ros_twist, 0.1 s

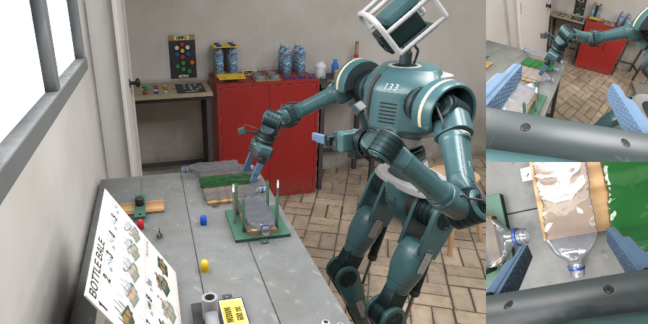R 486 -207 87, 40 -4 -91, -14 -99 -1, 97. L 407 216 343, -1 -99 -16, -100 2 -4, 110. Base. Camera 1054 1232 728, -33 -87 -36, -93 36 -2

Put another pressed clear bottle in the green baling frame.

right_twist: {linear: {x: -0.003, y: 0.001, z: -0.010}, angular: {x: 0.00, y: 0.00, z: 0.00}}
right_gripper: {position: 0.097}
left_twist: {linear: {x: 0.000, y: 0.000, z: 0.000}, angular: {x: 0.00, y: 0.00, z: 0.00}}
left_gripper: {position: 0.110}
cmd_vel: {linear: {x: 0.000, y: 0.000}, angular: {z: 0.00}}
